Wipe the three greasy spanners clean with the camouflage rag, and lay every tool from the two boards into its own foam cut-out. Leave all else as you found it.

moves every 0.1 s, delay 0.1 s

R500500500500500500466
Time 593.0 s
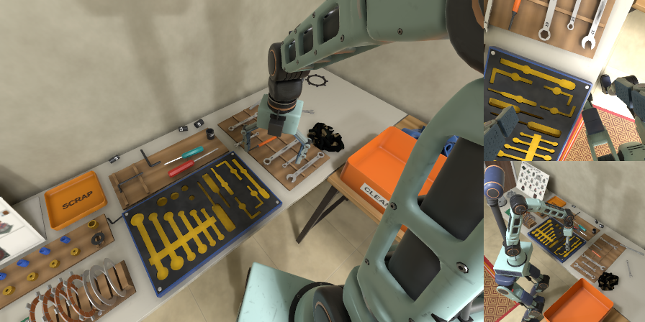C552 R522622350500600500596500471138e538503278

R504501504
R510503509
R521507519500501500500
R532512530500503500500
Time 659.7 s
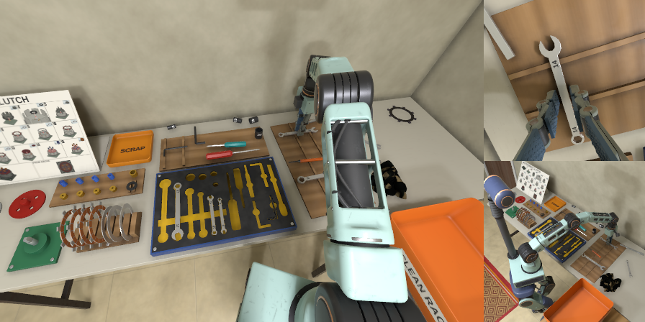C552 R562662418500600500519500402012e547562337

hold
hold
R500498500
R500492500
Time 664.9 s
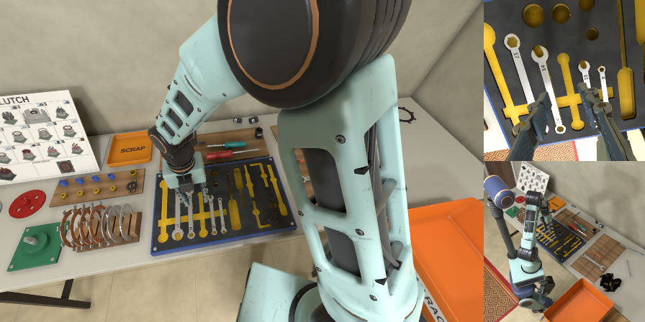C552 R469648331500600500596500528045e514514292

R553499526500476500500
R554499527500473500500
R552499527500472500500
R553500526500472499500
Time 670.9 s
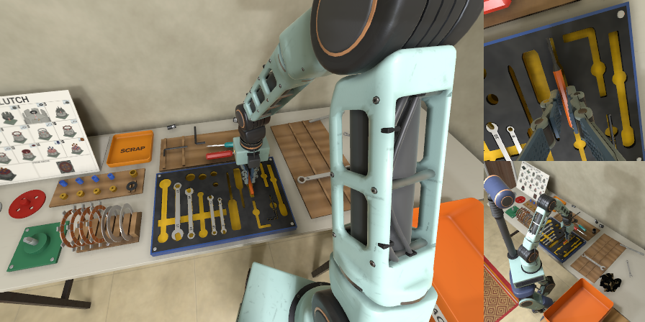C552 R506656352500600500598500519010e529517303

R500502500
R500505499500501500500
R501507499
R501507499
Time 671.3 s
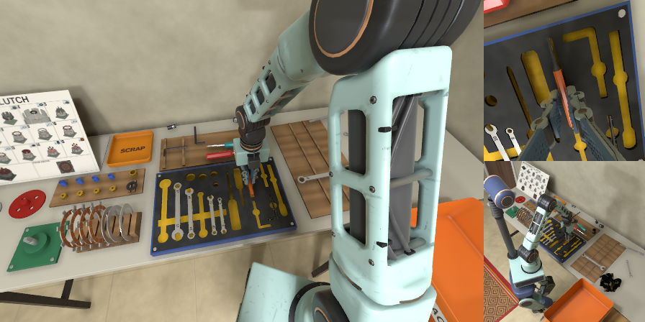C552 R506658352500600500598500518010e529518304

R500505500
R500503500500500500510
R500501500500500500509
hold
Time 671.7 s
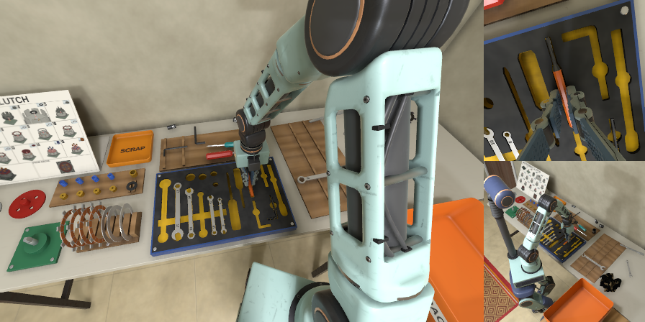C552 R506659352500600500598500518016e529518305

hold
R500498500500500500540
R500492500500500500540
R500484501500500500540
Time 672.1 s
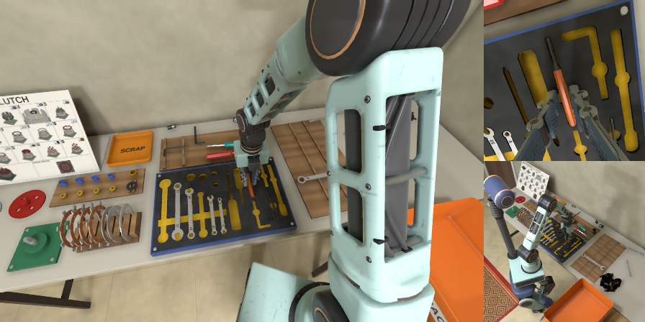C552 R506658352500600500598500518019e529518304

R501477507501500500540
R502475517501499500540
R503483533502498500540
R504493547504497501540
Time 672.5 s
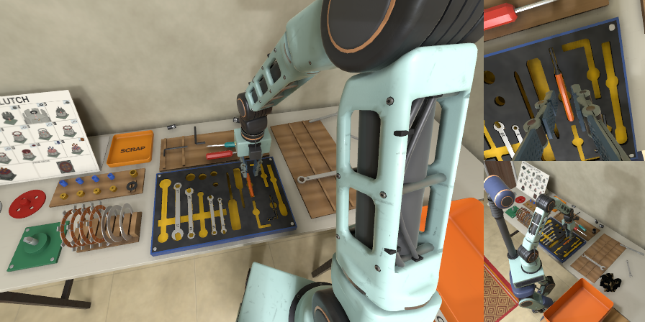C552 R507648360500600502598500520037e531516302

R506499556506495501533
R506499559507495501500
R506499562507495502500
R506500562508494502500
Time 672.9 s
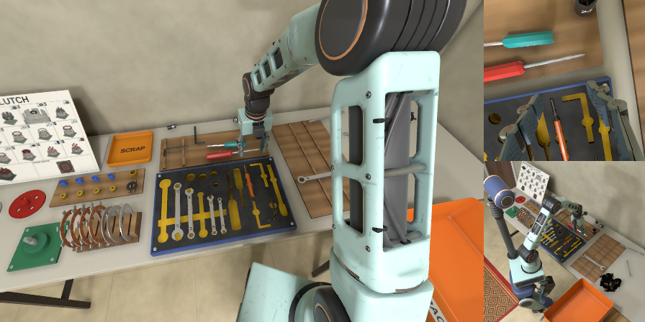C552 R510648385497599510596500527070e534524313

R506500560508494502500
R505499561508495503500
R506500560508495503500
R506500560508495502500
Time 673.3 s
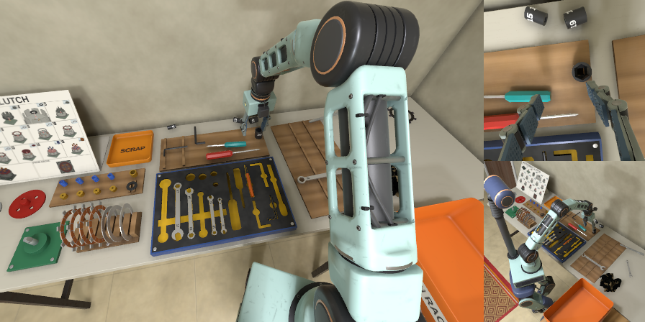C552 R512648412492598520594500535070e538536324

R505500557506496502500
R503500552504498501500
R504500539
R502500524502500500500
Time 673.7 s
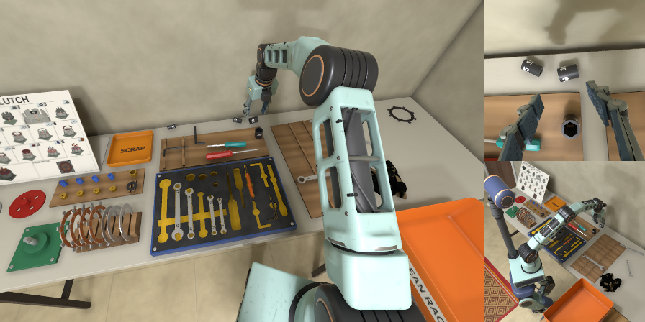C552 R514648433490597524593500538070e538554333

R500500511
hold
R500500500
hold
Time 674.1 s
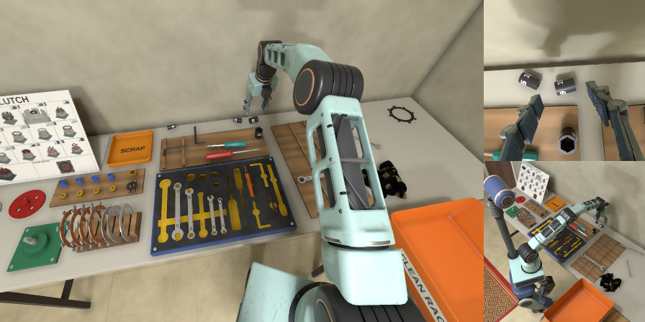C552 R514647436490596525593500538070e538557335

hold
hold
R497503500501508502468
R495505500503516503500
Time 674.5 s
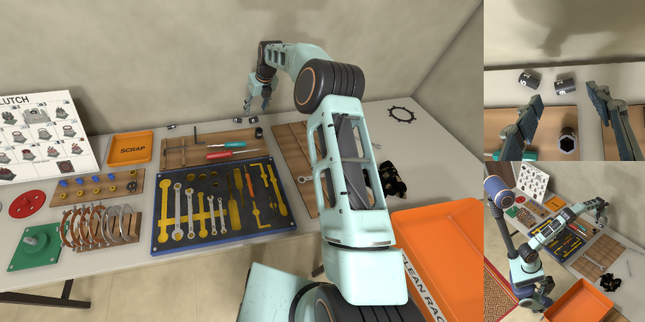C552 R514648436490596526594501533068e537556334

R495505500504523503500
R496505500505528503500
R496504500506528503500
R497504500507529503500
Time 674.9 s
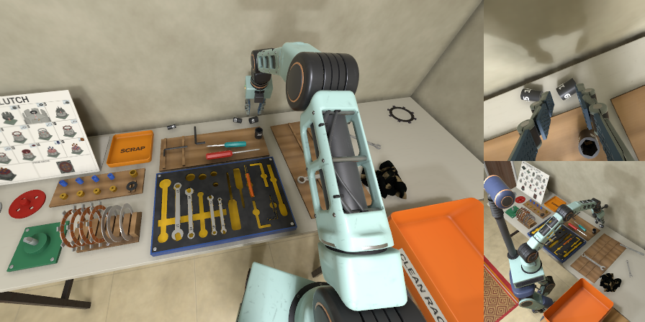C552 R512650436497593536600504496038e530550331

R497503500507529502500
R497505500507530501500
R496505500507530500500
R497504500506529500500
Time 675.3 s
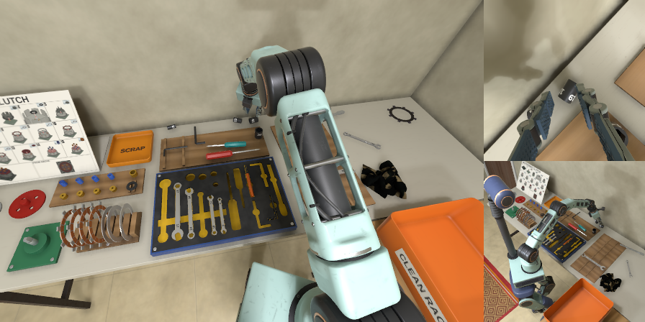C552 R511652436513589543589509454038e515551328

R497504500506529499500
R497505499507530497500
R496505499507529496500
R496505500506529497500
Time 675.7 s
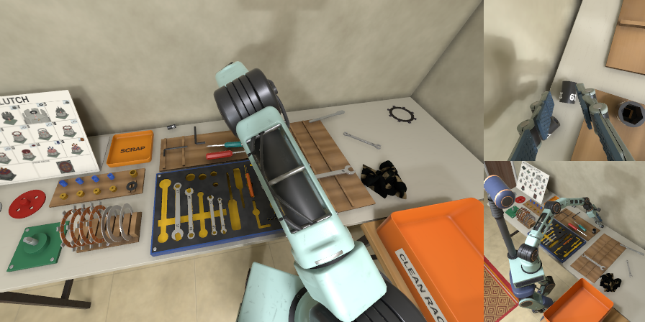C552 R510654436534584541561513422038e500562327

R496509501505525497500
R496515501504519497500
R499518502502510498500
R503518504
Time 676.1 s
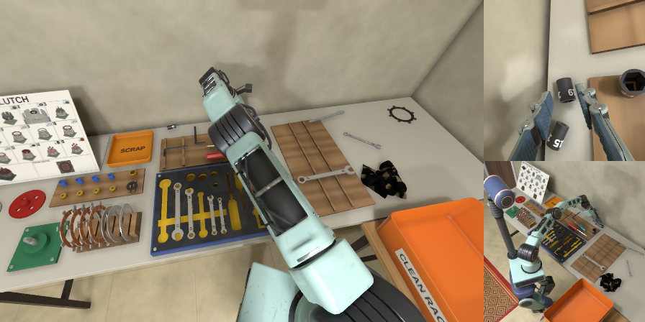C552 R508659436548581534538516409038e499582330

R504513504
R503508503500500500480
hold
hold
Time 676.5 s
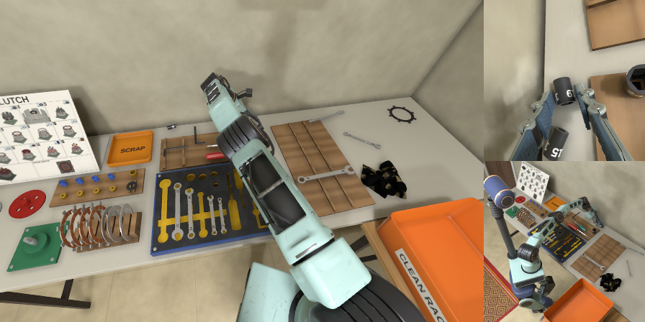C552 R509663437549581533537516408028e501588332

hold
hold
hold
R501500500
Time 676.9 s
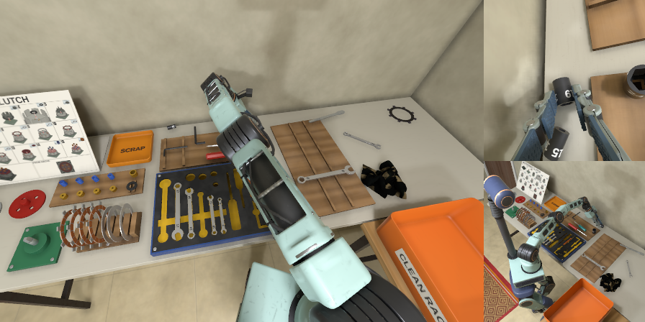C552 R509663437548581534537516409027e501587332

R501493500
R500483500
R498469499499500502500
R497461495498500505500
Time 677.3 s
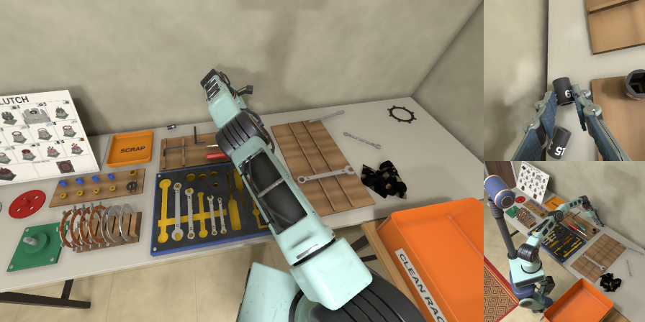C552 R509656437548582533537515408027e501582331

R492466485496500510500
R486479473494501514500
R480491463491501520500
R477498457489501526500
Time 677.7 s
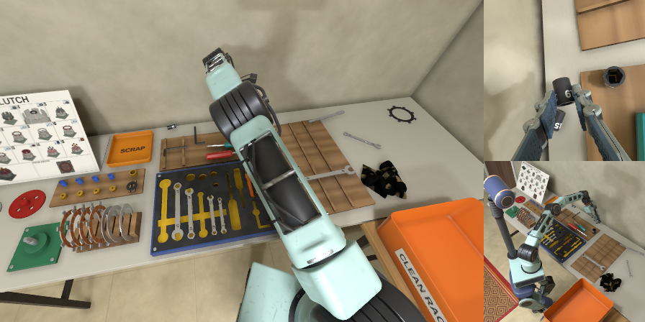C552 R504646427529592526534515407027e502558326

R476500454488501528500
R474500453487501529500
R474500454487501528500
R474500454488501529500
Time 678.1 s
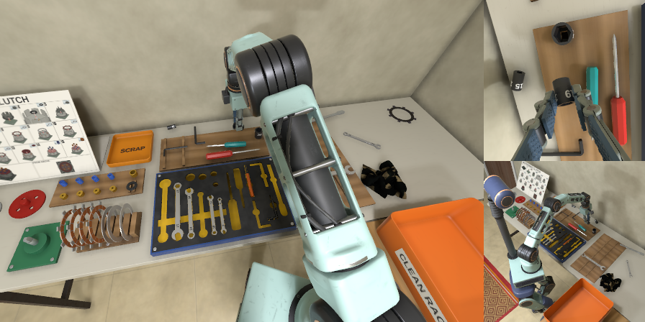C552 R493647407489599509527511404027e515540322

R474499454488501530500
R475499456489501529500
R475499455488501529500
R475499453488501529500
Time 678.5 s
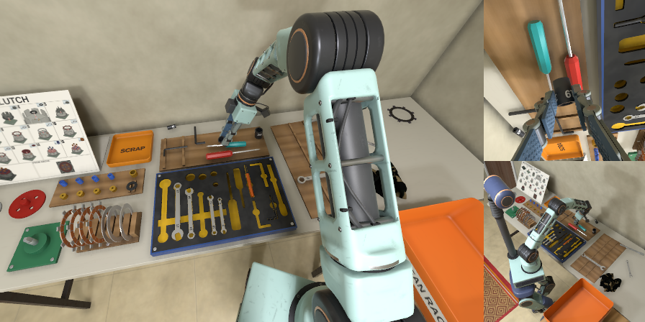C552 R481646386449586494521506402027e533534322

R474499453490501529500
R474500452491501527500
R477503457493501519500
R481508465496500510500
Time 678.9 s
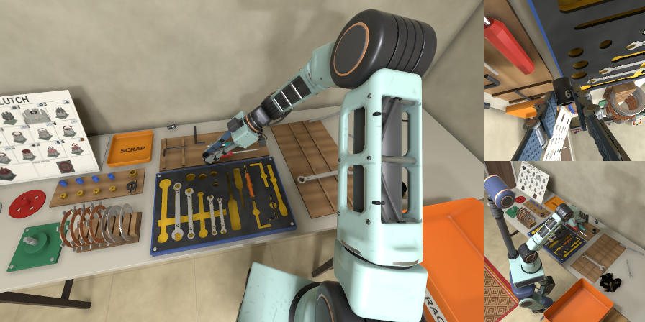C552 R470646366422561486518501402027e547537324

R488514478498500504500e509511506
R496516491
R500510498
R500503500
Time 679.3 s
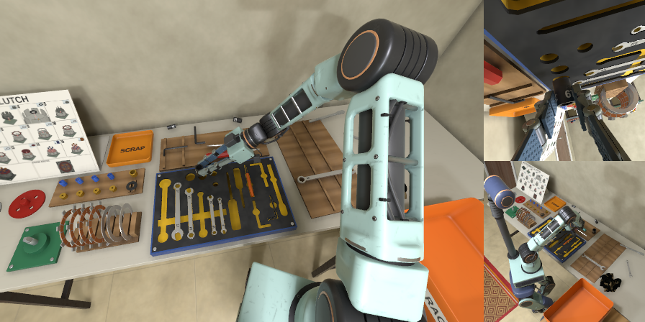C552 R467652360420557485518500402027e550540326

hold
hold
R501502500
R502506500
R502510500
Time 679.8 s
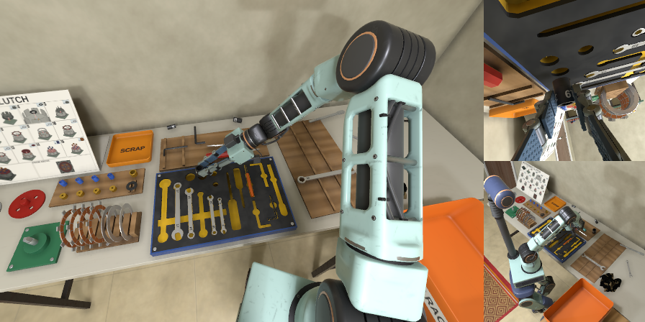C552 R467652360420558485518500402027e550541327

R502512500
R501512500
R501509500
R499507500
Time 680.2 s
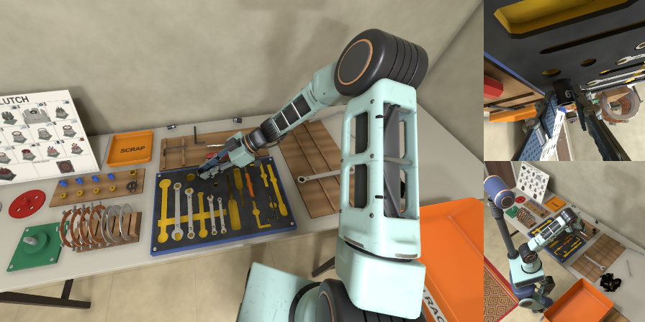C552 R468657360420558485518500402027e551545329

R500503500500499499510
R500501500500499499509
R500500500500500500500
hold
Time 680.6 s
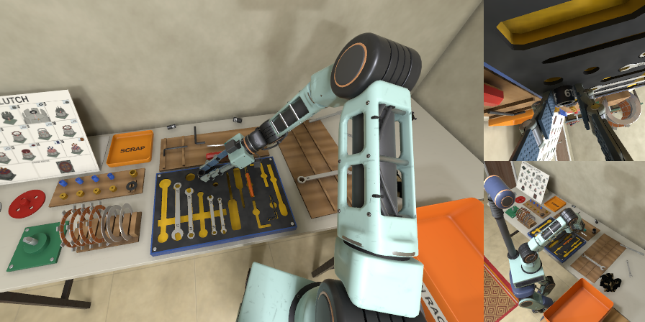C552 R468659360420558484519500402036e550545329

R500499500500500500520
R500492500
R500483502
R502475508501501495500
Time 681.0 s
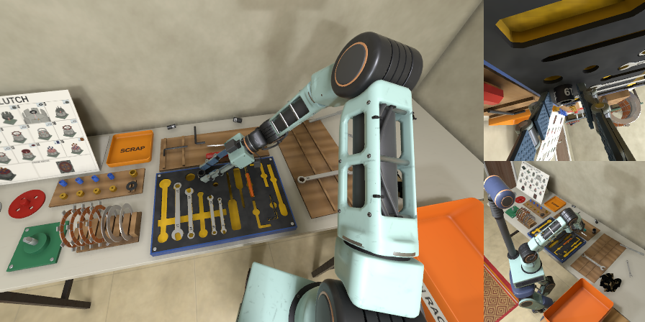C552 R468656360420558484519500402053e550543327

R505474516502501489500
R508483524504502480500
R510493531504503473500
R511497535505503470500
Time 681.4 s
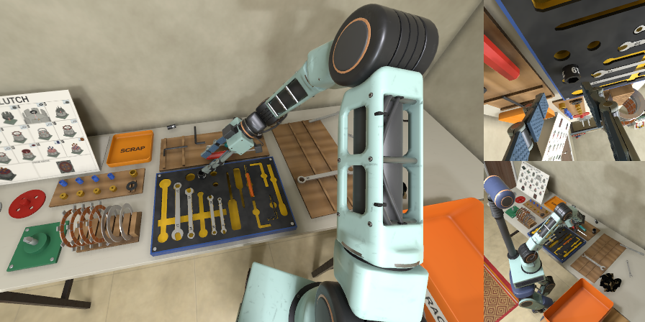C552 R471648369434575489517500401056e536531319

R511499535505503469500
R512500535504503469500
R512499537504503469500
R513499539504503472500
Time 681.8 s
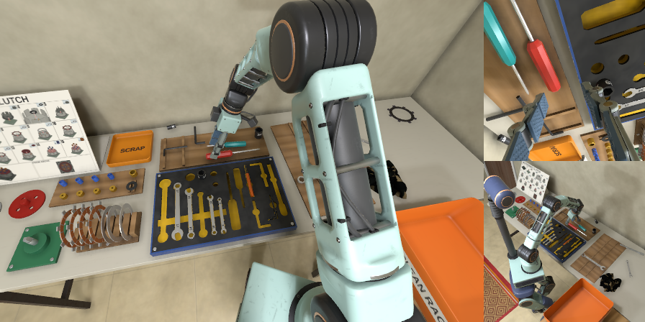C552 R476647384473596496512499401056e513533316

R513499539503503478500
R510500532502501487500
R507501521501500495500
R505501511
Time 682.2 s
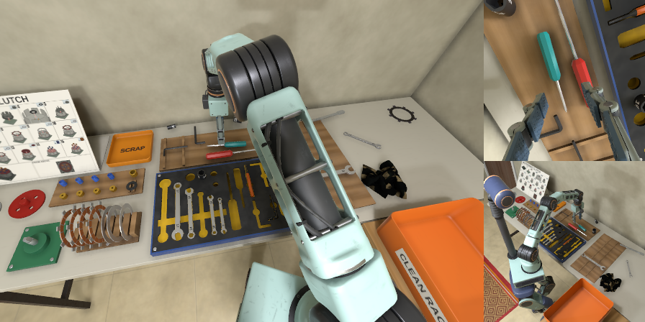C552 R481646398500600499509499400056e505545321

hold
hold
hold
R504506500500500500478
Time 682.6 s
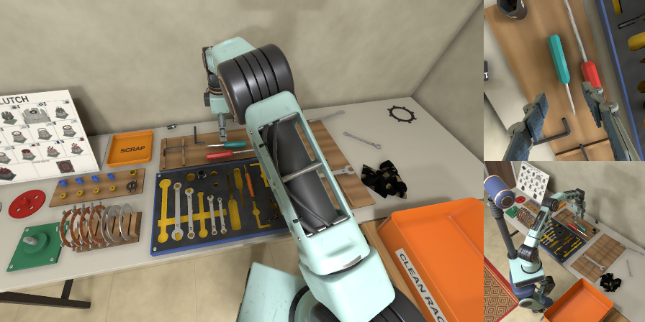C552 R481646400500600500509500400056e505546321

R510513500
R514521500
R514525500
R510523499
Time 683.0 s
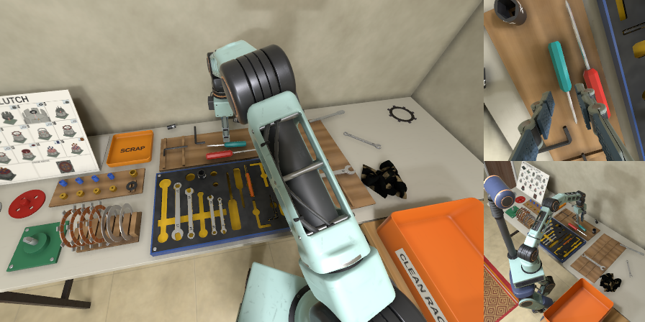C552 R486653400500600500509500400034e506548323

R507519499
R503512500501500500500
R501509500501500500478
hold
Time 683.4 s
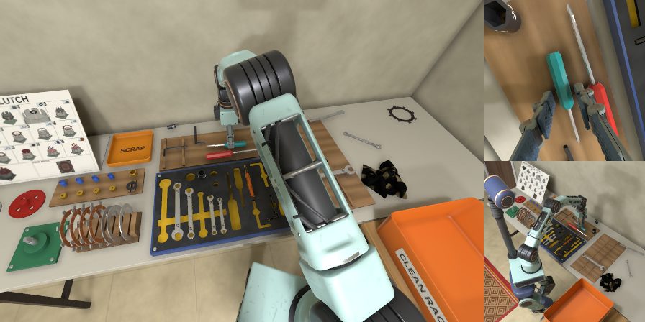C552 R488660400500600500509500400034e507549324

hold
hold
hold
hold
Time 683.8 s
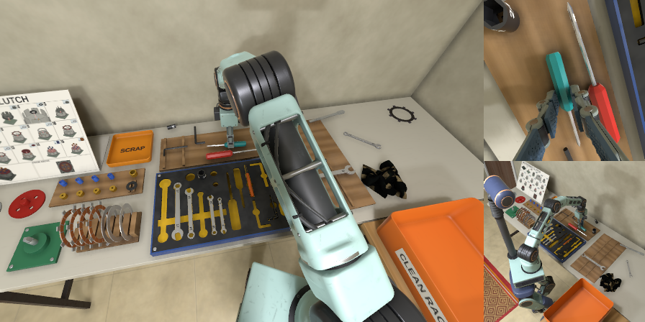C552 R488661400500600500509500400021e507550324

R500499500
R500492500
R500482500500499500500
R501469497500494500500
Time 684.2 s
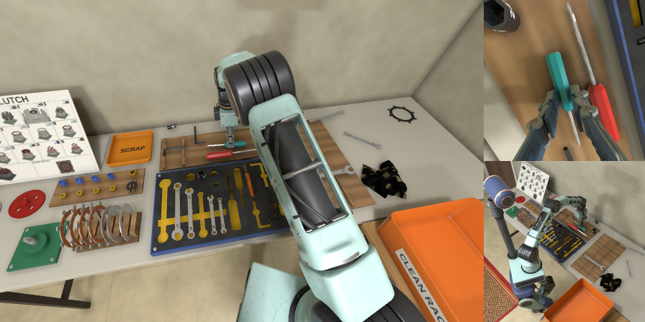C552 R488658400500600501509501400020e507548323

R502463492499487500500
R503472483499478500500
R505486476500472500500
R505495472500469500500
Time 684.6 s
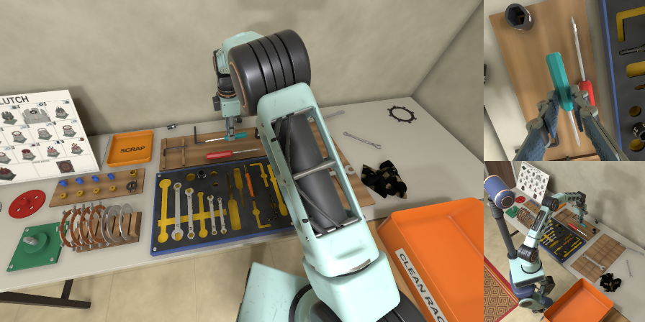C552 R489646395500600500534501406020e511536317

R505498472499469499500
R505500471499469499500
R505500471499469500500
R506500471499468500500
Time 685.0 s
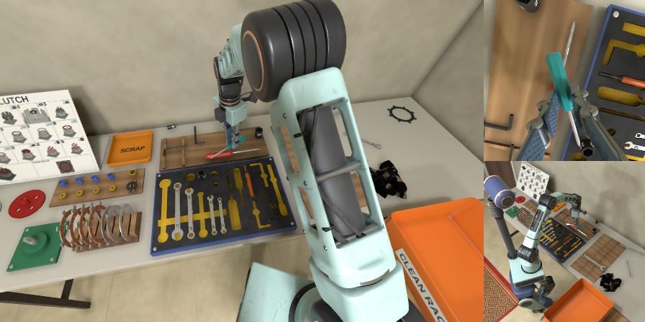C552 R491645382500600501573500432020e516527311

R506500472500468500500
R505500471500468500500
R505499471499469500500
R505500471499470499500
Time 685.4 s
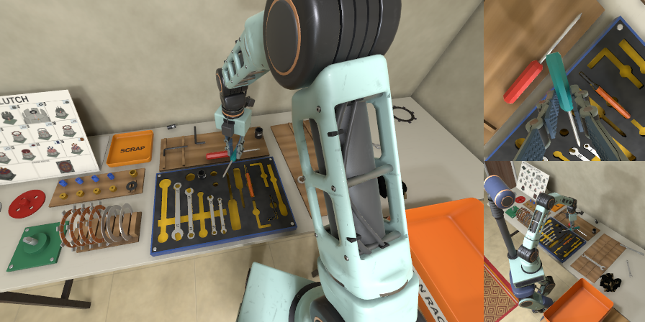C552 R494645370500600501597501474020e521520305

R506502471499470499500
R506507470500475500500
R506514472499483500500
R503519482499491500500
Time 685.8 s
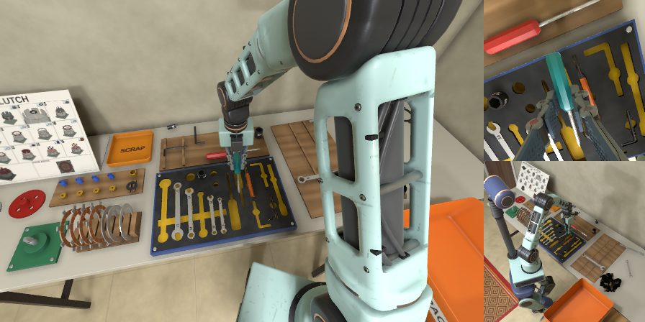C552 R496647357500600501599500514020e525516301

R501519492
R500511498
hold
R500500500
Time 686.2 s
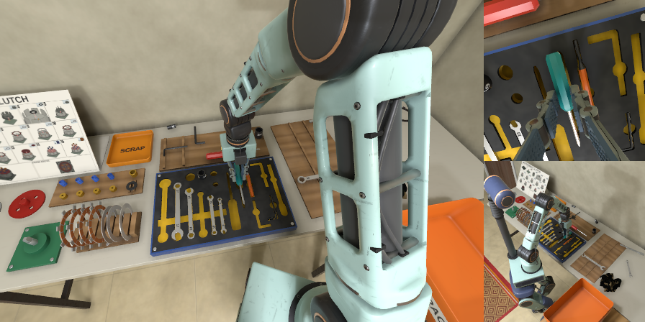C552 R497654353500600500598500519020e524517302

hold
hold
R500502499
R501505499
R501508499
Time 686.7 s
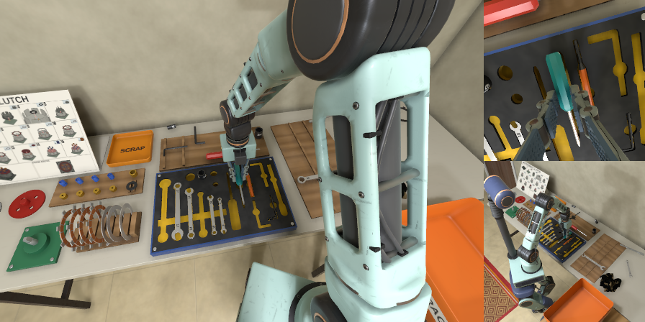C552 R497654353500600500598500519020e524518303

R500509499
R500508499
R500506500
R500504500
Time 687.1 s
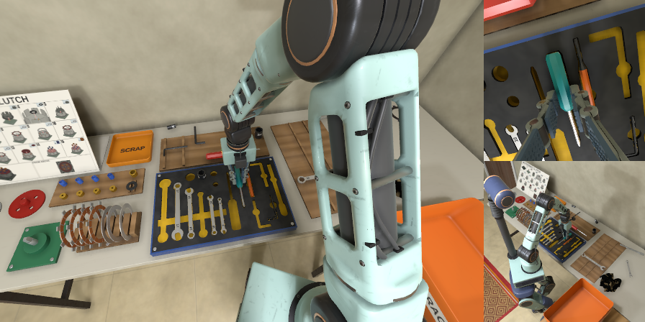C552 R497658353500600500598500519020e523519305

R500502500500500500510
R500501500500500500509
hold
hold
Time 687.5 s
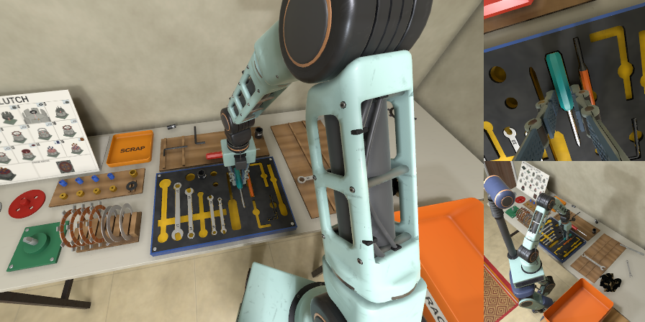C552 R497659353500600500598500519030e523520305

R500499500500500500540
R500493500500500500540
R500486501500500500540
R502477506500500500540
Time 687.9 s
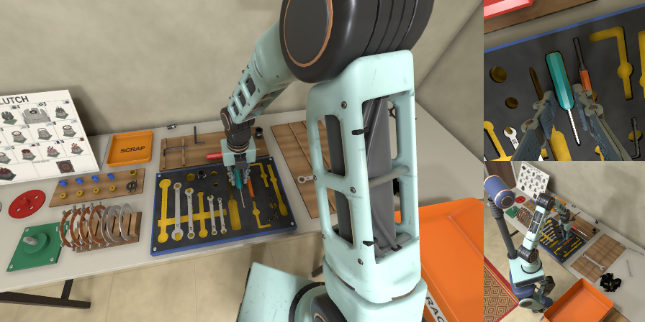C552 R497657353500600500598500519030e524518304

R505474514500500500540
R509480528500500500540
R513489540500500500537
R516494549
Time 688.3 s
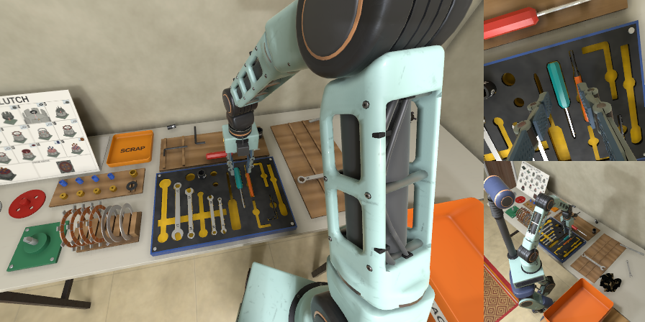C552 R500647362500600500598500519058e527518305

R518495554
R518495554
R518495554
R517495554
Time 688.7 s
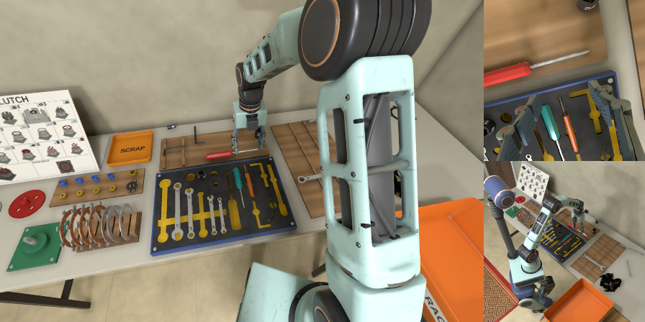C552 R507645385500600499598500519075e530529317

R517495554
R516495551
R515496546
R511497534
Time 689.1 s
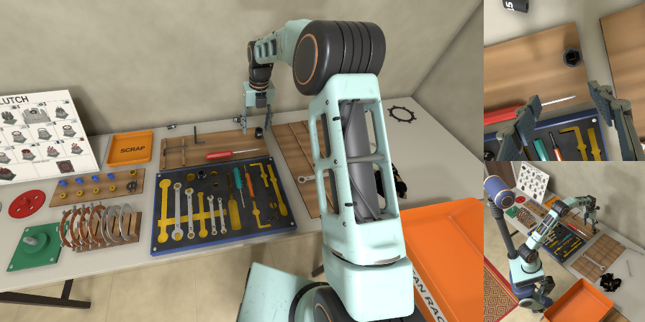C552 R515643408500600499598500519075e533545329

R506498521
R503498510
hold
hold
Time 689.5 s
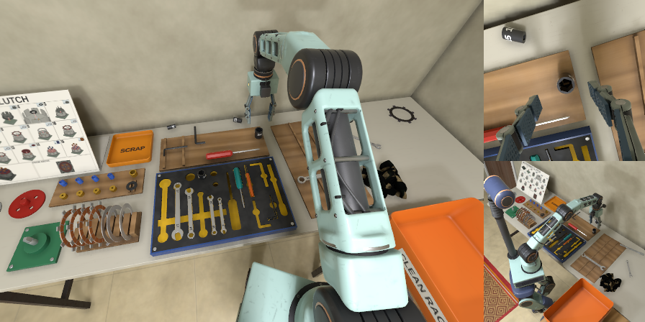C552 R517642415500600500598500519075e533550332

hold
hold
R500508500500500500472
R500517499
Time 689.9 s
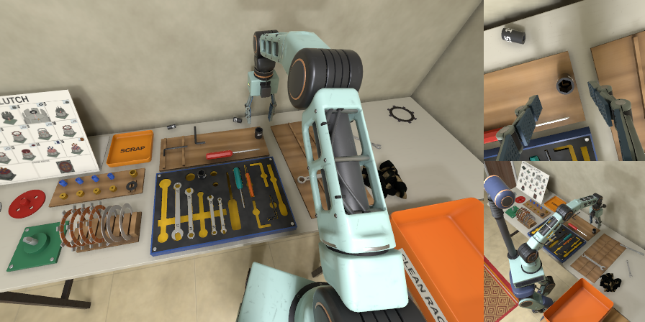C552 R517642415500600500598500518075e533550332

R500526499
R501529499500499499500
R501527499
R500521499500500500500
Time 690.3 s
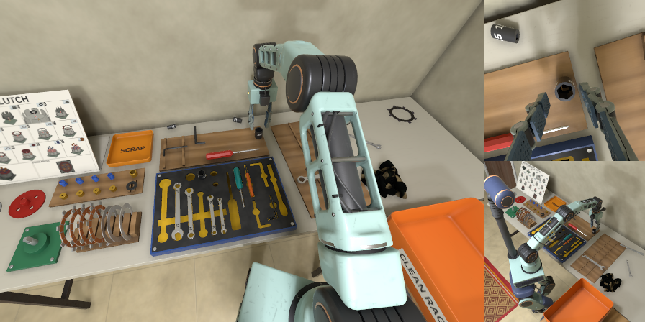C552 R518654415501600500598499519047e532555334

R500514499
R500508500500500500476
hold
hold
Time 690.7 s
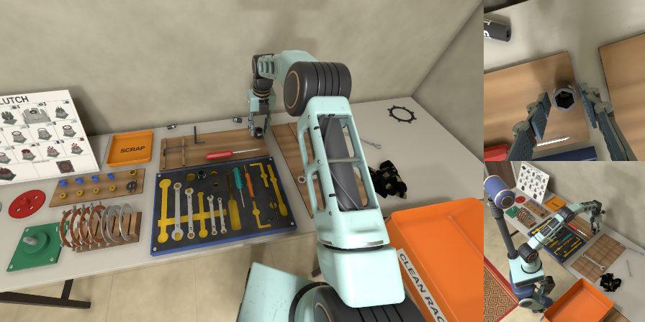C552 R518659415501600500598499519043e532557335

hold
hold
hold
R500499500
